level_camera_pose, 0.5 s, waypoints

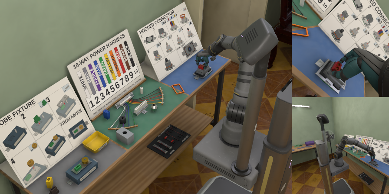R 275 1313 1831, -2 100 0, -79 -1 62, 16, tips 13 19 104, 12 57 106, 6 38 52. Base. Camera 1372, -1 64 77, 100 2 0
R569828708498600500421499562016t500500500i500500500m500500500 B500500500

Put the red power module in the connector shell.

R559819702498600500422499562033t500486500i500515500m500498506
